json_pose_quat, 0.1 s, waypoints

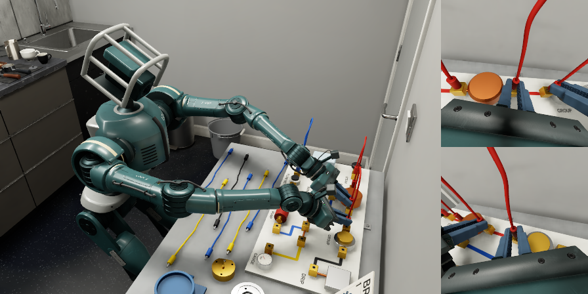R 786 -69 67, 75 42 -51, 49 -87 0, 12. L 786 27 62, 84 -16 -52, -18 -98 1, 12. Base. Camera 749 -945 844, -32 78 -54, 93 37 -2
{"right": {"position": [0.786, -0.069, 0.067], "rotation": [0.126, -0.841, -0.221, -0.478], "gripper": 0.012}, "left": {"position": [0.786, 0.027, 0.062], "rotation": [0.049, 0.868, -0.075, 0.488], "gripper": 0.012}, "base": [0.000, 0.000, 0.000]}

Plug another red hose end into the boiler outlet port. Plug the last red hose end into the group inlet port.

{"right": {"position": [0.786, -0.069, 0.063], "rotation": [0.123, -0.845, -0.224, -0.470], "gripper": 0.000}, "left": {"position": [0.786, 0.027, 0.057], "rotation": [0.045, 0.872, -0.079, 0.481], "gripper": 0.000}}
